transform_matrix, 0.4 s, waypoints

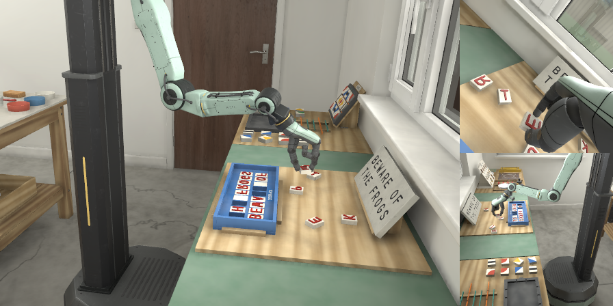R 666 -120 91, 8 -2 -100, 98 19 7, 16, tips 19 32 149, 20 80 150, 8 54 76, -13 51 68. Base. Camera 599 -1521 614, -13 93 -33, 99 15 3
matrix: -0.189 0.979 0.079 0.666 0.981 0.192 -0.024 -0.120 -0.039 0.073 -0.997 0.091; gripper: 0.016; thumb: 0.019 0.032 0.149; index: 0.020 0.080 0.150; middle: 0.008 0.054 0.076; ring: -0.013 0.051 0.068
base: 0.000 0.000 0.000

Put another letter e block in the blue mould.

matrix: -0.597 0.797 0.090 0.621 0.801 0.599 0.011 -0.152 -0.045 0.079 -0.996 0.090; gripper: 0.001; thumb: 0.020 0.043 0.147; index: 0.022 0.070 0.148; middle: 0.009 0.054 0.076; ring: -0.013 0.051 0.067
base: 0.000 0.000 -0.001
